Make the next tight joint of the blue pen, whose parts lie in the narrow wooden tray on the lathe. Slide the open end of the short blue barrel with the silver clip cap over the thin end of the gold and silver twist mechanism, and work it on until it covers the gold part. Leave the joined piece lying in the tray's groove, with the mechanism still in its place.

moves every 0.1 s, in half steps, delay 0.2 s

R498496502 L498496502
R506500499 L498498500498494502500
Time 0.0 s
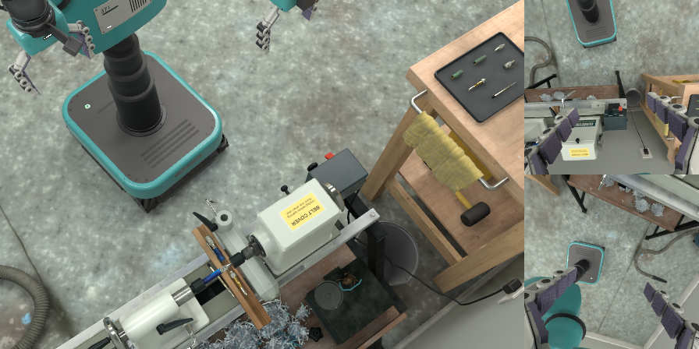C567 R415726393500600500429500430116e373631485 L524724420500600500571500570116e463639506

R514504491498500498490 L497502495497484507460
R531514475498502498500 L495508485493466514500
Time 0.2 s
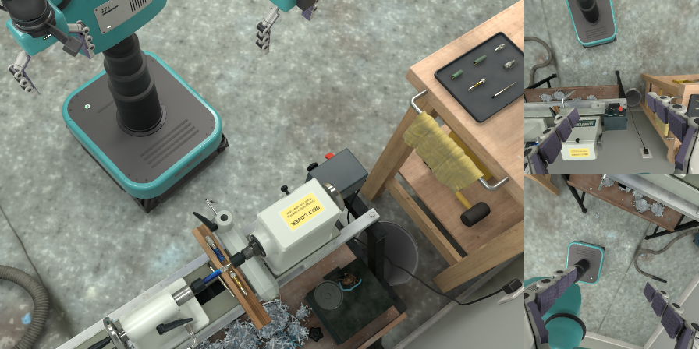C567 R415726393500600500429500430116e373631485 L524724420500600500571500571116e464639506

R549524459495504497480 L492512473489446523460
R569534440495504495500 L488518462487426534460
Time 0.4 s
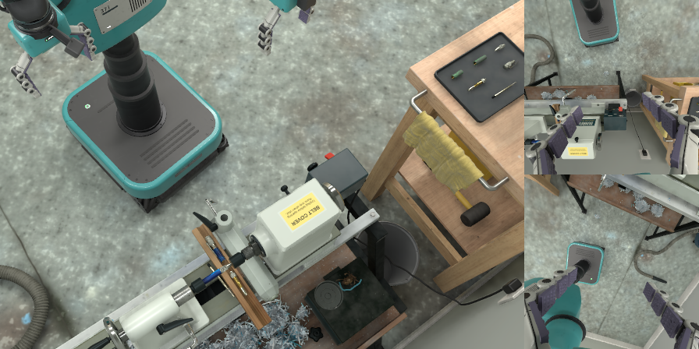C567 R417727391500600499429500430105e374630483 L523724419497600499565503576083e464639505

R585544427492506493489 L484522452484410542461
R597548418492506493500 L483524448486400550500
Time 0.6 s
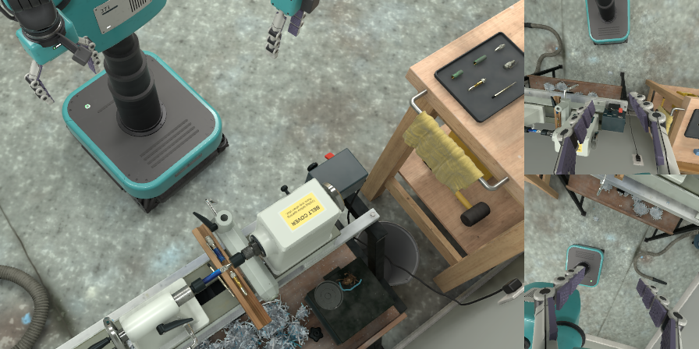C567 R422730387501600498428500431095e377630477 L523726416490599493549511586055e466640504

R601550415492506493490 L482524446489396555500
R602550413492506493500 L482524445495396562500
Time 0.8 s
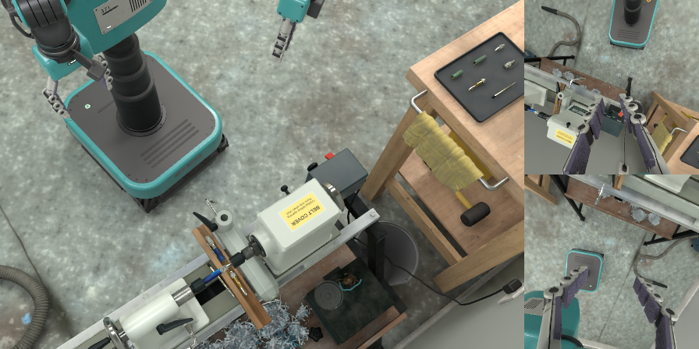C567 R430734380503600496426500432085e382630468 L521728411480597485522519596027e469642502

R600552413492506491490 L482524445500398567500
R600552413492506491500 L482524445505402573500
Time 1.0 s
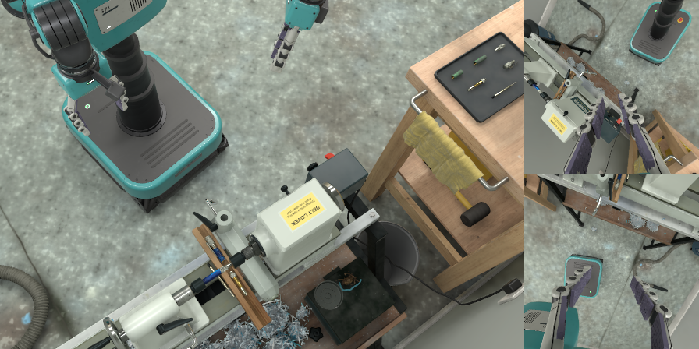C567 R438738372504600494425499433075e387632459 L520731407470592476490522597027e472644501

R602552413490506492490 L482524445510406578500
R602552413491508494500 L482522445516412583500
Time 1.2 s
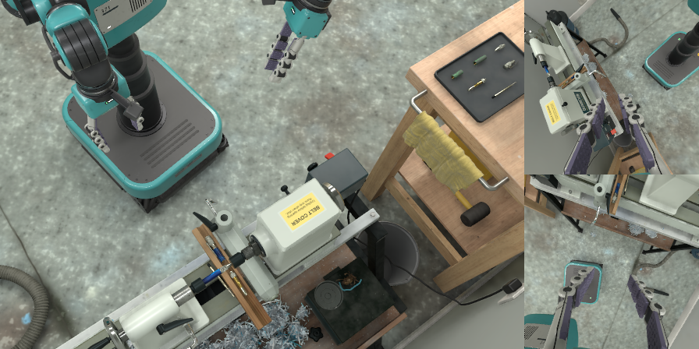C567 R447743365506600492424500435065e393635450 L518733402461586466459517590027e476646499

R602552413491508494490 L482522445518416586500
R602550413492506491500 L482524445523422591500
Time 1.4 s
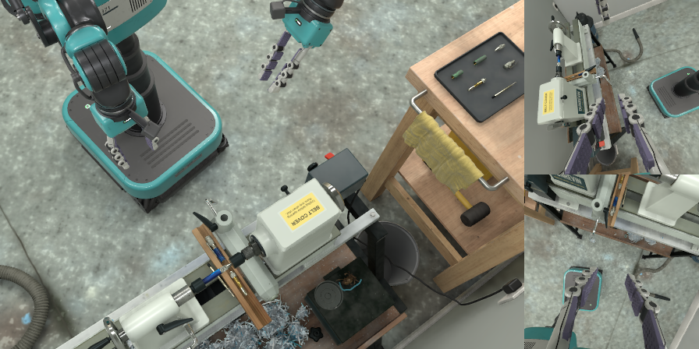C567 R455747358508599490423499436055e399638443 L517735397452577458435501576027e479650497

R602550413492506491490 L482524446526428595500
R600550413490506492500 L482524446531436598500
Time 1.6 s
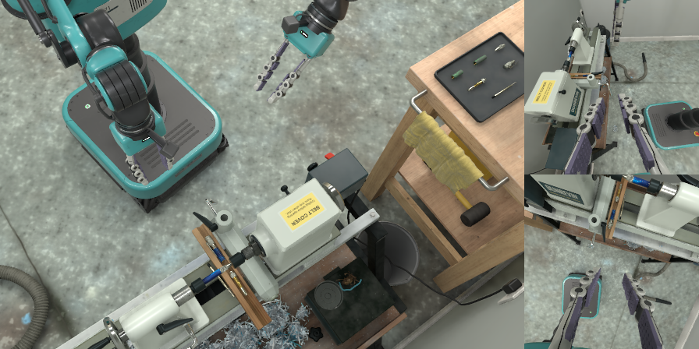C567 R464752350509599488422499438044e405643436 L516737392445567450422479559027e483654494

R598552414490506492492 L483522448534442601500
R593556419491506494500 L483520450535452597500
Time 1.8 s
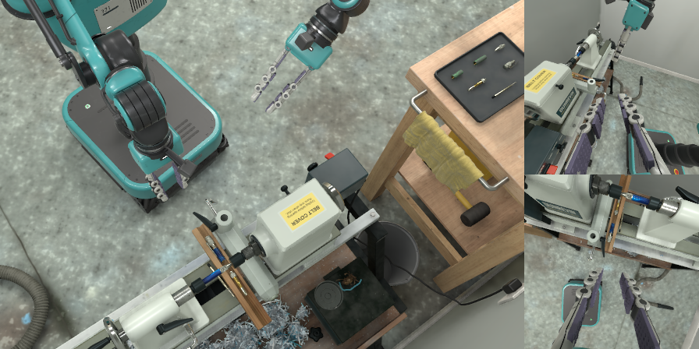C567 R472756343511598486421500439034e410649430 L514740388438555443421454541027e487659491

R583562427492506493500 L487518456531460587500
R567572439 L489514466525470570500
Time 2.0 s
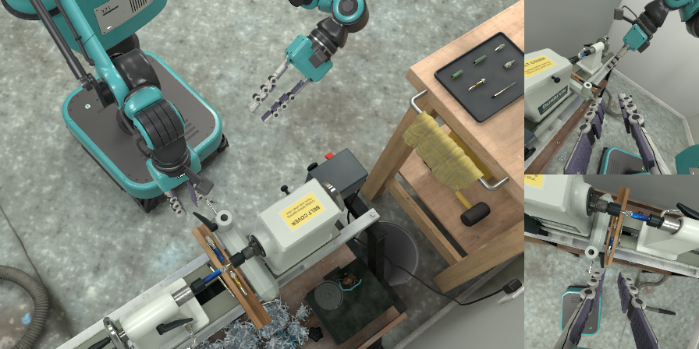C567 R480761336512598483420500441026e415656424 L513742383433542438433430524027e491665487

R549584453 L491508477517478552500
R533590464497502497500 L494502489511486530500
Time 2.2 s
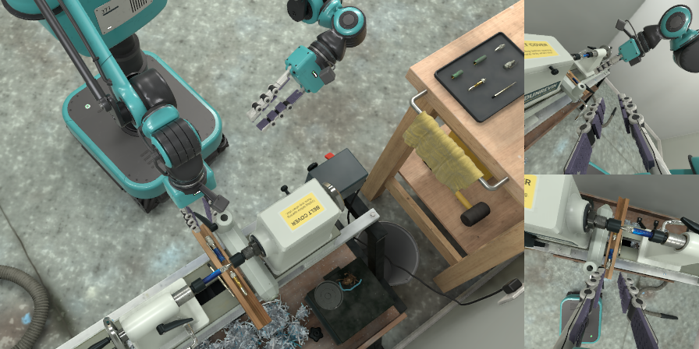C567 R487767330513597482419500442026e420663419 L512743380431532435449415512027e493670485

R523590475 L497500497
R515580483498500498500 L498498500
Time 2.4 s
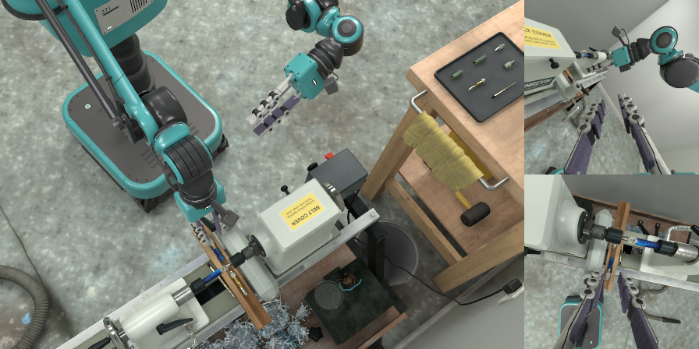C567 R490775327513597481418500442026e423670416 L512744378431527433458409506027e494672483

R510564488 L498498502500500502500
R505542493
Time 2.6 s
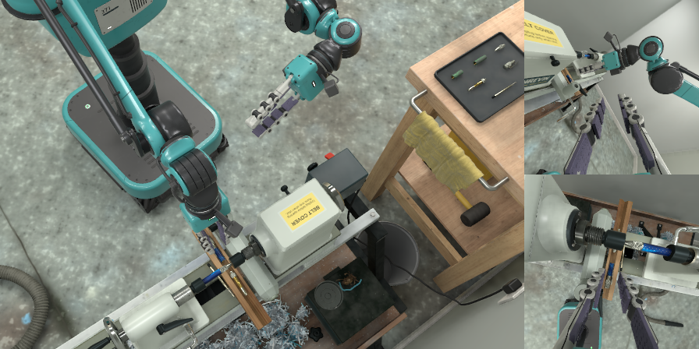C567 R492782325514597481418500443026e425675413 L512744378431526432460408505027e494672483

R501522496
R500506500
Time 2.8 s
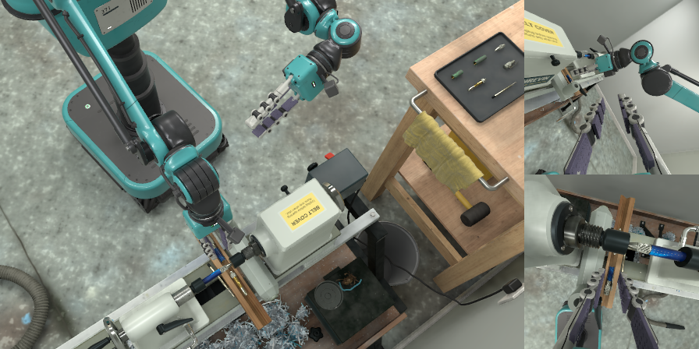C567 R492787324514597480418500442026e426679412 L511744378431526432461408505027e494672483

hold
hold
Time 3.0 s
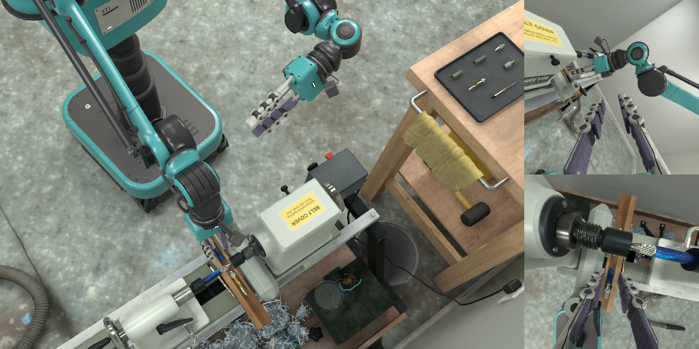C567 R492788324514597480418500442026e426680411 L511744378431526432461408505027e494672483

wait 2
L498494502
R499494504
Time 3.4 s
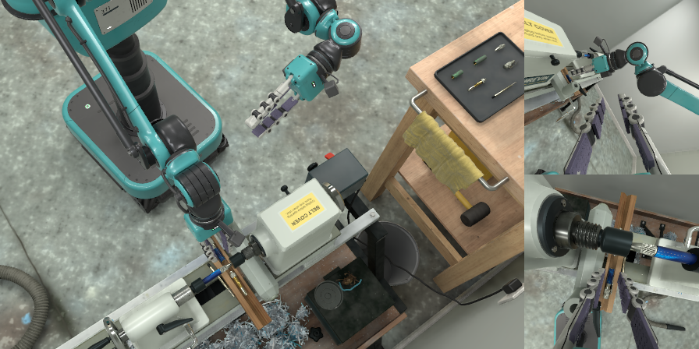C567 R492788324514597480418500442026e426680411 L511744378431526432461408505027e494672483

hold
hold
R498494502
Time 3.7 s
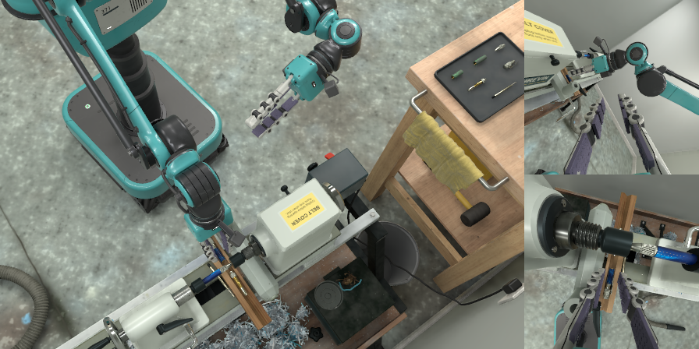C567 R492788324514597480418500442026e426680411 L511744378431526432461408505027e494672483

hold
hold
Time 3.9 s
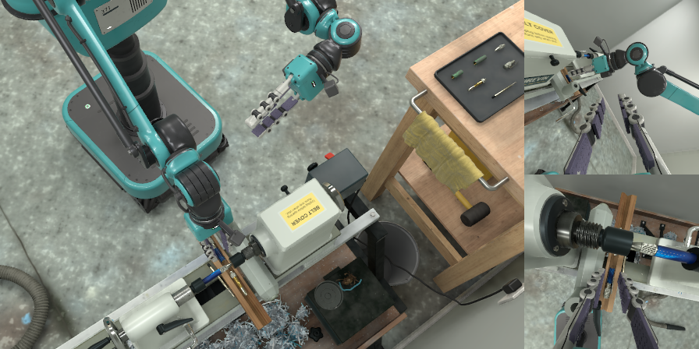C567 R492788324514597480418500442026e426680411 L511744378431526432461408505027e494672483

R500504500 L499496504
R502514498500500500495
R505528493
R506536491
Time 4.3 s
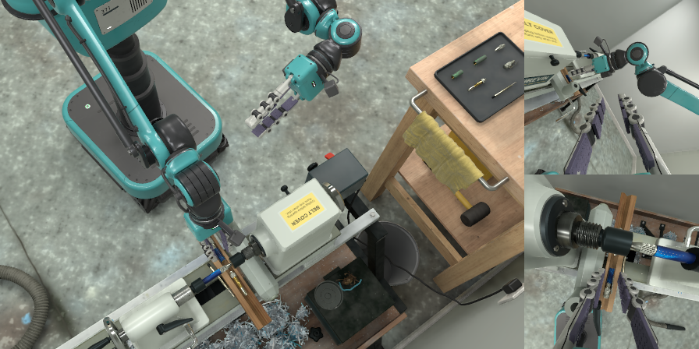C567 R492788324514597480418500442026e426680411 L511744378431526432461408505027e494672483

R505534493
R503526495
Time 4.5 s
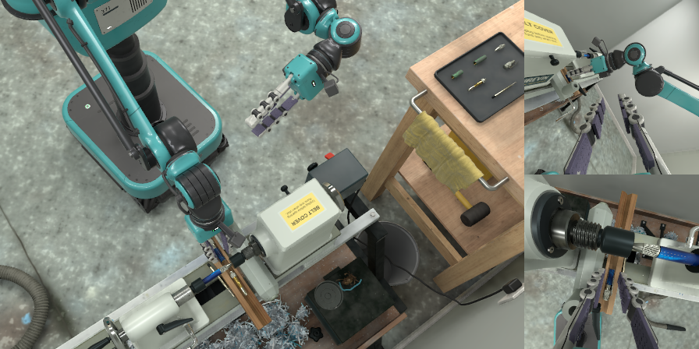C567 R493791323514597480418500442021e427683410 L511744378431526432461408505027e494672483

R502516498
L498496502
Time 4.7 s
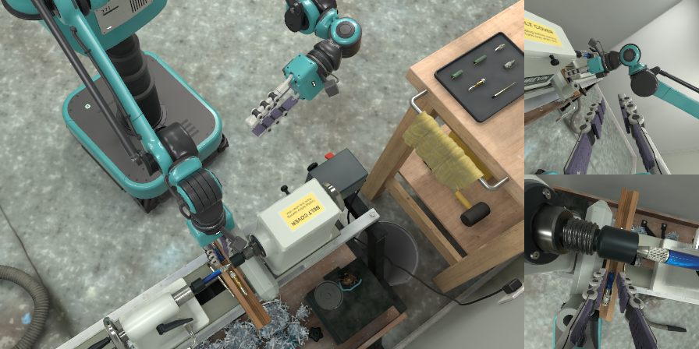C567 R493794322514597480418500442021e428686409 L511744378431526432461408505027e494672483

hold
hold
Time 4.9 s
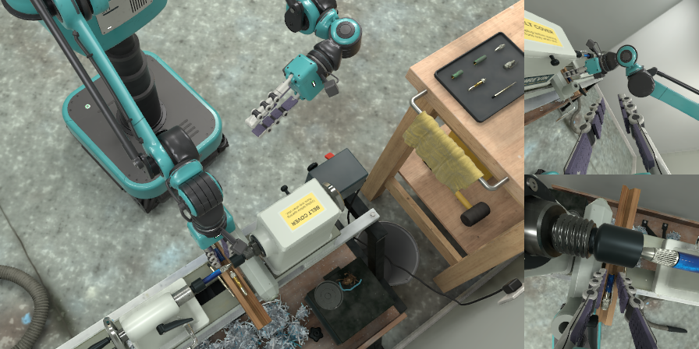C567 R493796322514597480418500442021e428686409 L511744378431526432461408505027e494672483

R500500502500500500479
hold
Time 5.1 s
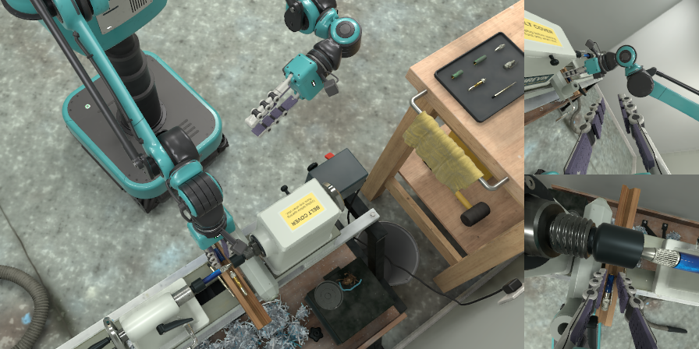C567 R493796322514597480418500442021e428687409 L511744378431526432461408505027e494672483

hold
hold
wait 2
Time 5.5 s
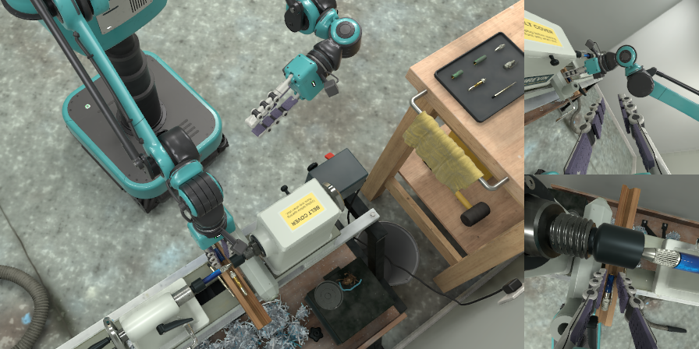C567 R493796322514597480418500442021e428687409 L511744378431526432461408505027e494672483

hold
hold
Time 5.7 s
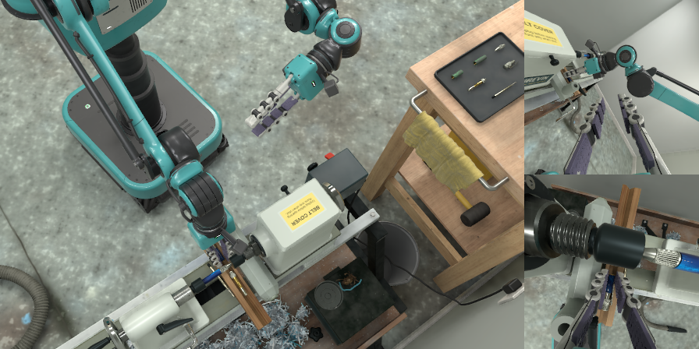C567 R494796322514597480418500442011e428687409 L511744378431526432461408505027e494672483

hold
hold
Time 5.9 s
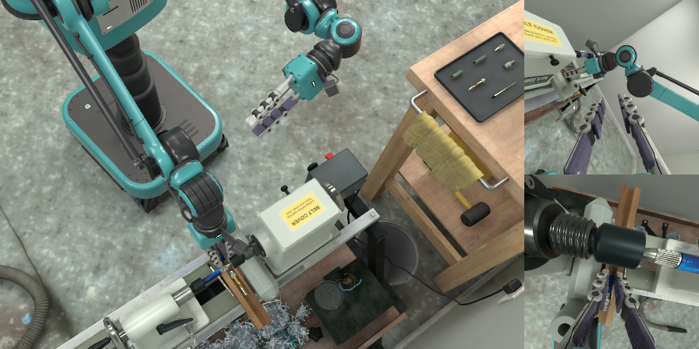C567 R494796322514597480418500442010e428687409 L511744378431526432461408505027e494672483

R500494502
R498488502
R498472502
R497452505
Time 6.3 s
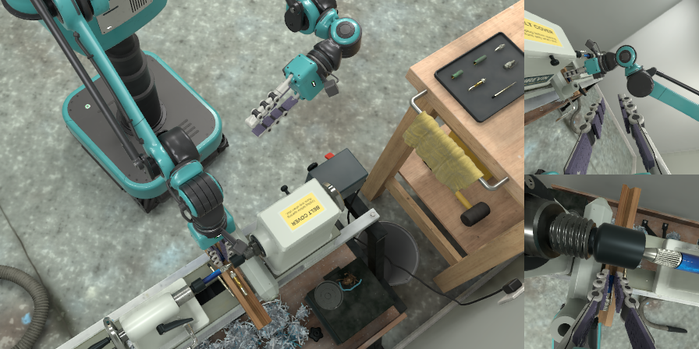C567 R494796322514597480418500442010e428686409 L511744378431526432461408505027e494672483

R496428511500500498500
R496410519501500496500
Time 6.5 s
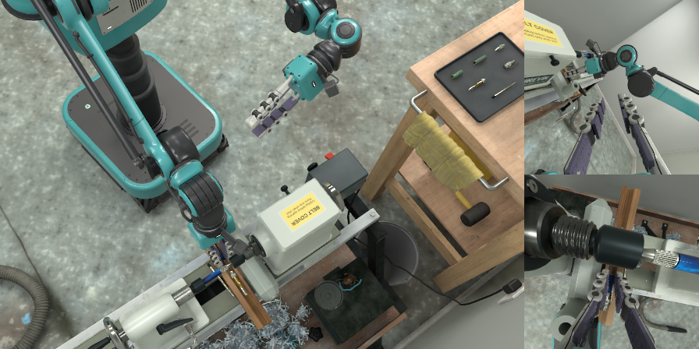C567 R494794322514597480418500442010e428684409 L511744378431526432461408505027e494672483

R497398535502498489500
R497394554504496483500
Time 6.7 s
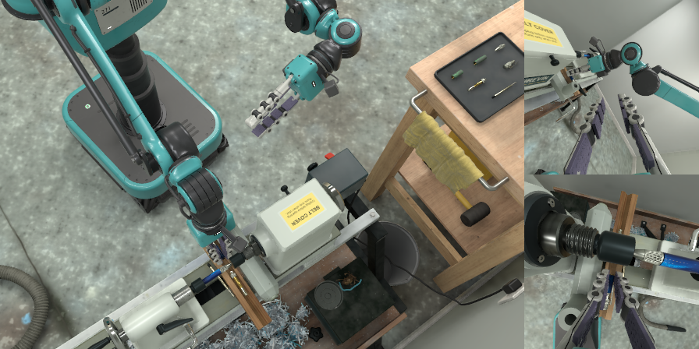C567 R493788323514597480418500442012e426680411 L511744378431526432461408505027e494672483

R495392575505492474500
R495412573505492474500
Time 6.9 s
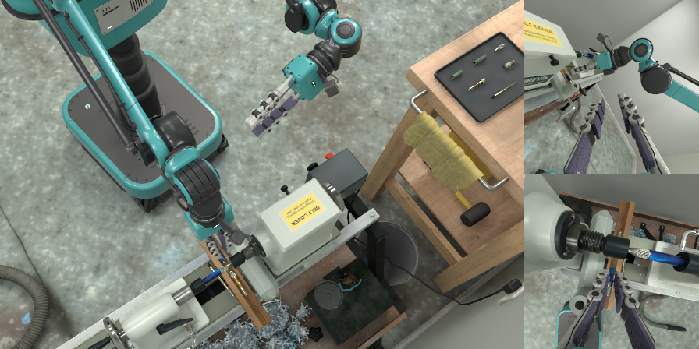C567 R493780325517597481419503442000e424672414 L511744378431526432461408505027e494672483

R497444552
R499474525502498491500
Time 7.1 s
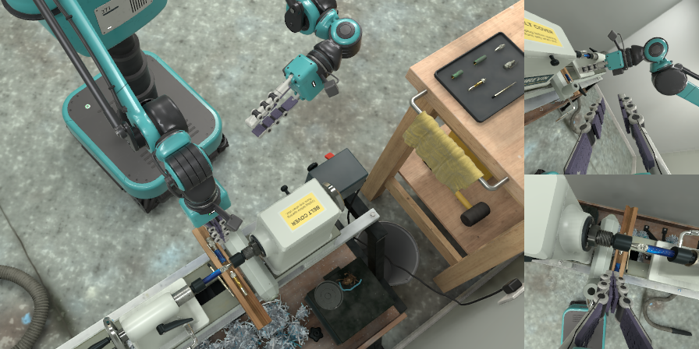C567 R493771331524595483420510440000e419663419 L511744378431526432461408505027e494672483

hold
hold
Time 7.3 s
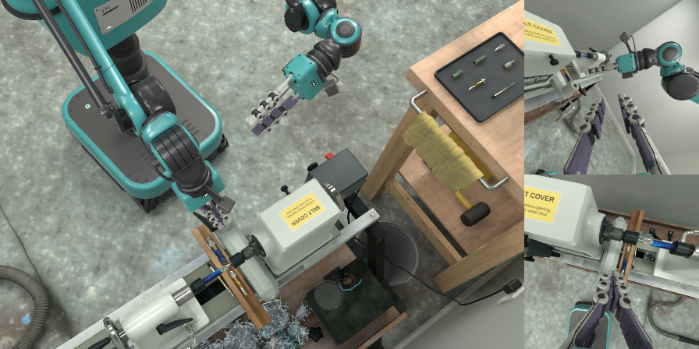C567 R493767336529594484422514439000e418660421 L511744378431526432461408505027e494672483

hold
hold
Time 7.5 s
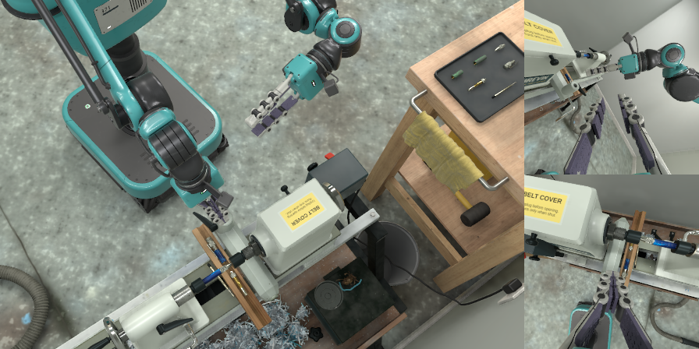C567 R493767336530594484422515439000e418660421 L511744378431526432461408505027e494672483

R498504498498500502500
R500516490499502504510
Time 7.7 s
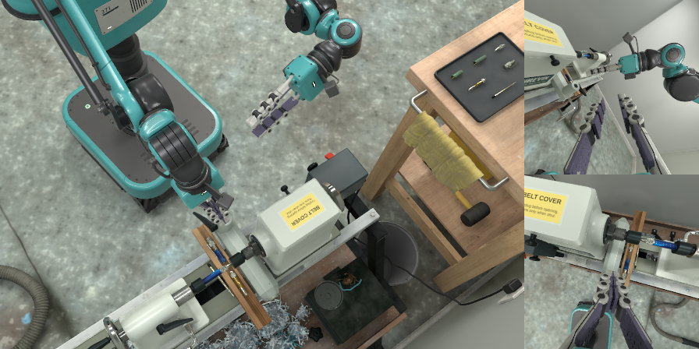C567 R493767336530594484422515439000e418660421 L511744378431526432461408505027e494672483

R500536480498502509509
R500554469497504513516
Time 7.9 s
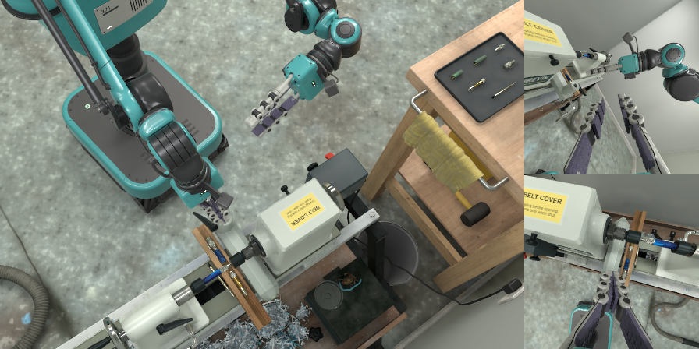C567 R493767335529594484422514439000e418661420 L511744378431526432461408505027e494672483

R499570459497504515500
R499578455496504517513
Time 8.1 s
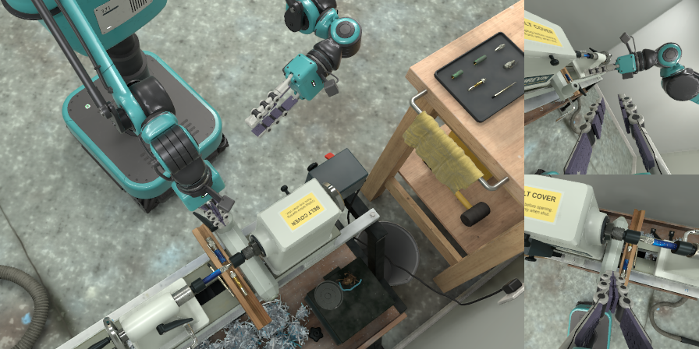C567 R493771333527595484421512440001e420665418 L511744378431526432461408505027e494672483

R499574457496504517500
R499562465497504515500
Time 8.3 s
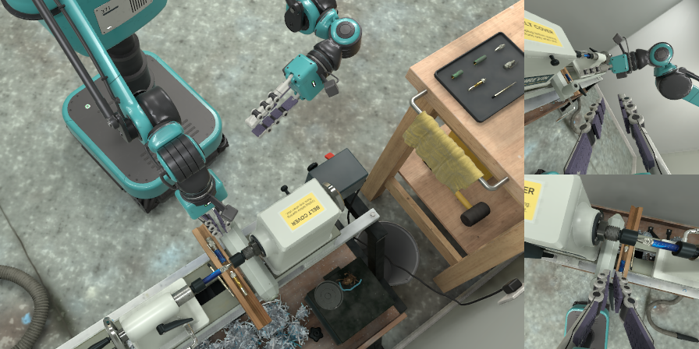C567 R493777330523596482420508441020e423671415 L511744378431526432461408505027e494672483

R499542476
R499524486497502507500
